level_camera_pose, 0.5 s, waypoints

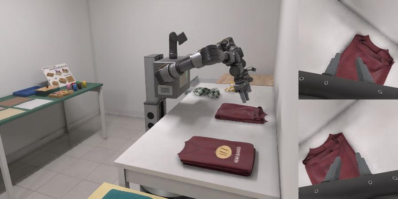R 611 495 1567, 30 94 -14, -69 11 -71, 37. L 726 495 1815, 30 94 -14, -11 -11 -99, 40. Base. Camera 1495, -1 28 96, 100 5 0
R653624642530594486431511429037 L681624704530594486489489401040 B500500500

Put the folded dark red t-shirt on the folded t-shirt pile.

R639627650526596488408521465041 L666627709526596488532479407043
